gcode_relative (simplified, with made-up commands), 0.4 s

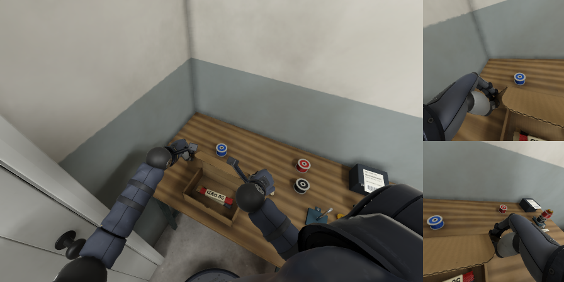R 364 -302 179, 39 0 -92, 13 -99 5, 0, tips 13 41 123, 24 51 125, 7 56 125, -10 43 56, -22 42 51. L 554 -135 180, -5 -38 -92, -96 27 -5, 0, tips 15 -40 124, 25 -53 126, 5 -52 125, -10 -43 56, -22 -41 51. Base. Head -24 50. Camera 120 -32 802, 59 -26 -77, -41 -91 0

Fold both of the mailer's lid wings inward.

T1 G91 G1 X-11.9 Y9.4 Z-1.1 A0.3 B0.4 C-3.7 S0.0
T1 M100 (thumb) 1.7 -0.1 1.1
T2 G91 G1 X-4.7 Y-3.2 Z-1.7 A-0.1 B0.2 C-3.3 S0.0
